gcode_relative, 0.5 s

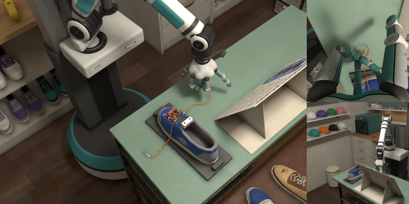R 543 204 57, 6 0 -100, 46 -89 3, 3, tips 0 -8 134, 97 -31 142, 6 7 134, -7 8 134, -93 -30 142. Base. Camera 1087 -420 1114, -48 33 -81, 66 75 -8

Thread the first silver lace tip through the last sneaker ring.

G91 G1 X10.4 Y-19.4 Z109.0 A1.4 B-12.6 C-4.6 S0.0
